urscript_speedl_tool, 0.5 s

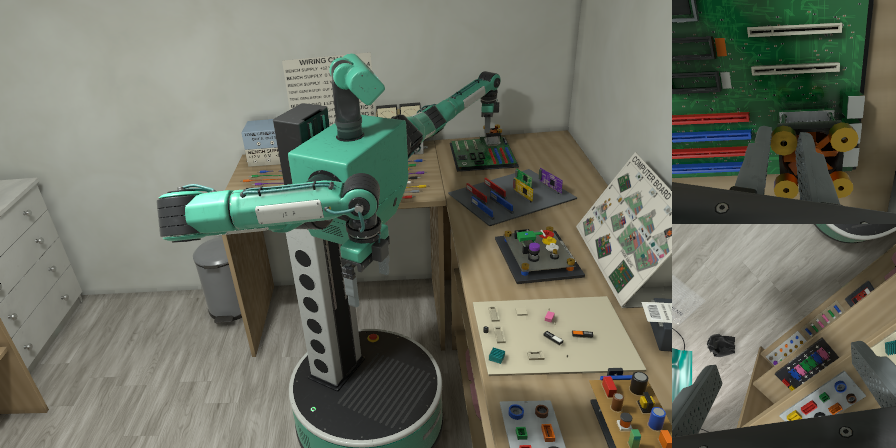R -10 726 962, 0 100 0, 56 0 83, 110. L 545 981 2322, 0 100 1, 29 0 96, 22. Base. Camera 1085, -6 51 86, 99 11 0

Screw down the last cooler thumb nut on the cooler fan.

speedl(in_tool([0.000, 0.001, 0.000, 0.00, 0.00, 0.00]), a=5) # right
rq_move(0) # right
speedl(in_tool([0.001, 0.000, 0.001, 0.00, 0.00, 2.22]), a=5) # left
rq_move(218) # left
set_base([0.000, 0.000, 0.000])
